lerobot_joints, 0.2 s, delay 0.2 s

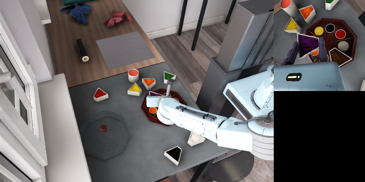R joints 56 77 -65 106 5 43 -102, -148 -442 92, -77 28 -57, 34 94 0, 57. Torso joints 516. Base. Camera 384 -785 865, -60 24 -76, 37 93 1
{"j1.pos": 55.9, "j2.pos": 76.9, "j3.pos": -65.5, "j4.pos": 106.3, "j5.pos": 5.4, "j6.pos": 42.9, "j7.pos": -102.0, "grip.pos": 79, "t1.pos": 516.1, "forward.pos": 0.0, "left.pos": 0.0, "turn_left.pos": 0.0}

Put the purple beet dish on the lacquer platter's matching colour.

{"j1.pos": 63.1, "j2.pos": 79.8, "j3.pos": -65.9, "j4.pos": 95.0, "j5.pos": 0.4, "j6.pos": 63.2, "j7.pos": -100.5, "grip.pos": 70, "t1.pos": 516.3, "forward.pos": -0.1, "left.pos": 0.0, "turn_left.pos": 0.0}
